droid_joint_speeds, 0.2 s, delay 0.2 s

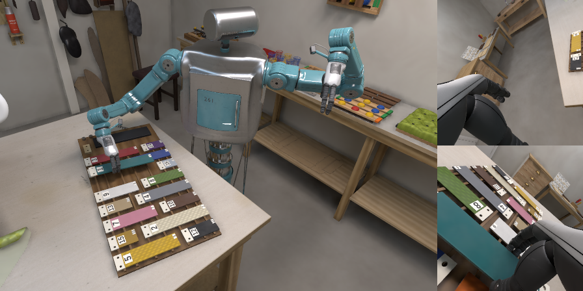R joints 7 41 12 104 66 -80 -39, 432 -380 69, 0 0 -100, 75 66 0, 52, tips 15 12 125, 21 79 125, 4 79 125. L joints -8 87 72 123 100 -108 32, 315 411 450, 0 0 -100, -100 0 0, 96, tips 15 12 123, 21 -106 124, 4 -106 125. Torso joints 321. Base. Camera 1329 229 937, -79 -14 -59, -22 97 5

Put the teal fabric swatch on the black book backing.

[-0.70, -0.04, 0.99, 0.39, 0.41, -0.35, -0.18, 0.61, 0.000, 0.000, 0.000, 0.000, 0.000, 0.000, 0.000, 0.000, 0.000, 0.00, 0.00, 0.00, 0.00, 0.00, 0.00, 0.00, 0.00, 0.000, 0.000, 0.000, 0.000, 0.000, 0.000, 0.000, 0.000, 0.000, -0.001, 0.000, 0.000, 0.00]
